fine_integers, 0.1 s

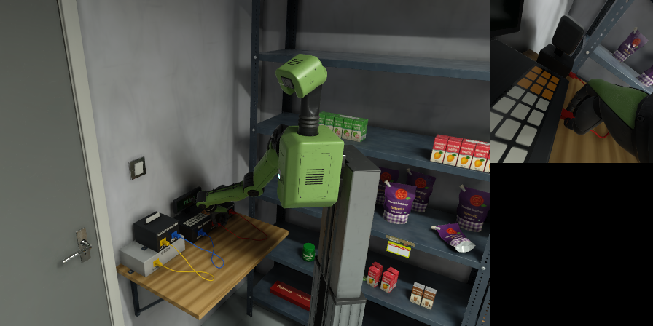R 323 -564 49, -2 -3 -100, -75 -66 3, 11, tips 16 37 123, 21 64 126, 4 61 125, -13 58 122. Base. Camera 366 1076 1057, -10 -92 -38, -99 10 1
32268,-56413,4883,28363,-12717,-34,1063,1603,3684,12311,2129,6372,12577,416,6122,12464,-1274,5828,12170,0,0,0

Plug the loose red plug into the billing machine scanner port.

32624,-56747,4875,28401,-12711,54,0,1747,5431,11642,2046,5000,12147,381,5657,12300,-1253,5758,12146,9,0,1
